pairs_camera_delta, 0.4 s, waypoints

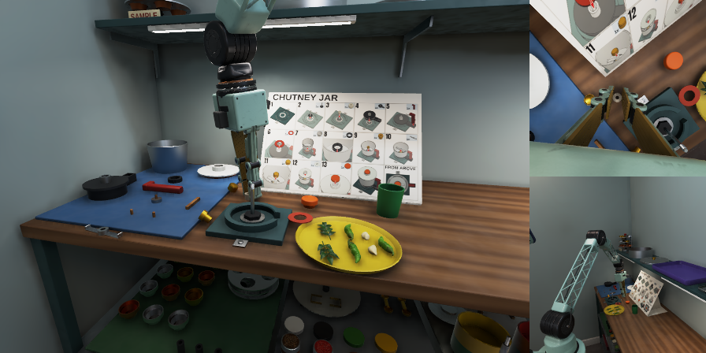R -35 30 684, 11 92 37, 52 26 -81, 21. Camera 266, 1 -95 -30

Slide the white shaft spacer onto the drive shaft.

position x=+14 y=-61 z=-145 grip=-8
